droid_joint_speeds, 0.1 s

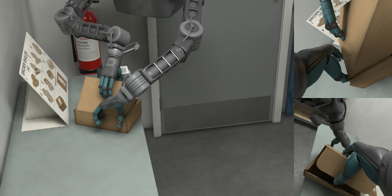R joints 70 2 -81 80 31 -81 71, 580 125 948, 7 0 -100, 99 9 6, 87, tips 15 -6 124, 21 97 125, 4 97 125, -13 93 121. L joints 68 24 -72 43 -68 62 97, 693 161 874, 14 -9 -99, -11 99 -11, 62, tips 15 -8 124, 21 -85 126, 4 -85 125, -13 -86 122. Torso joints 350. Base. Camera 2001 1033 1897, -76 -41 -51, -44 90 -5

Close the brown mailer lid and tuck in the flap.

[0.00, -0.14, 0.08, -0.43, 0.19, 0.14, -0.26, 0.29, 0.000, -0.012, -0.002, 0.000, 0.000, 0.000, 0.000, 0.000, 0.000, 0.000, 0.000, 0.000, 0.00, 0.01, 0.00, 0.01, 0.00, 0.00, 0.01, 0.35, 0.000, 0.000, 0.000, 0.000, 0.000, 0.000, 0.000, 0.000, 0.000, 0.000, 0.000, 0.000, 0.000, 0.000, 0.000, 0.00]
